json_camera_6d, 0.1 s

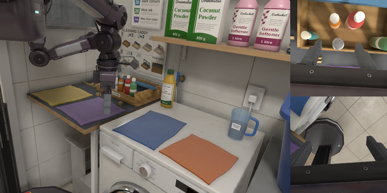R -132 25 699, -9 93 35, 19 36 -91, 110. L -184 -169 1255, 16 79 59, 77 28 -58, 67. Base. Camera 1321, 8 -93 -35
{"right": {"position": [-0.132, 0.025, 0.699], "rotation": [0.978, 0.013, 0.208, 0.189, 0.359, -0.914], "gripper": 0.110}, "left": {"position": [-0.184, -0.169, 1.255], "rotation": [0.621, -0.551, 0.558, 0.766, 0.277, -0.579], "gripper": 0.067}, "base": [0.000, 0.000, 0.000]}

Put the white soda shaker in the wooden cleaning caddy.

{"right": {"position": [-0.132, 0.025, 0.699], "rotation": [0.978, 0.012, 0.207, 0.189, 0.359, -0.914], "gripper": 0.110}, "left": {"position": [-0.190, -0.139, 1.263], "rotation": [0.620, -0.551, 0.559, 0.767, 0.277, -0.578], "gripper": 0.064}, "base": [0.000, 0.000, 0.000]}
